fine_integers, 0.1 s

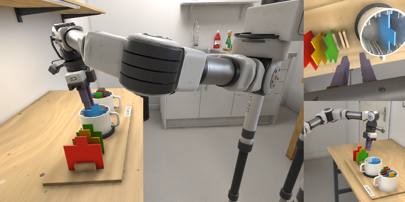R 739 -81 168, -13 0 -99, 1 -100 0, 22. Base. Camera 544 486 412, -3 -92 -39, -100 4 -2
73863,-8065,16773,-31338,-174,2118,2210,0,0,0

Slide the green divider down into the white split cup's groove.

73381,-3461,16273,-31313,-180,2124,2210,4,-4,0
